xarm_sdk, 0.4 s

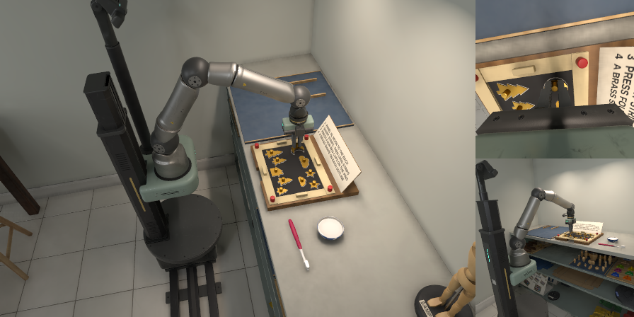R 554 -141 47, 0 0 -100, 100 -7 0, 11. Base. Camera 232 -1123 1010, 6 70 -71, 98 -16 -8
arm.set_servo_cartesian([553.9, -140.7, 46.8, -179.9, -0.2, 86.1])
arm.set_gripper_position(84)
base.move(0.0, 0.0, 0.0)

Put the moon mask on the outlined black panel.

arm.set_servo_cartesian([554.7, -141.3, 41.0, -179.9, -0.2, 85.9])
arm.set_gripper_position(0)
base.move(0.0, -0.1, 0.0)
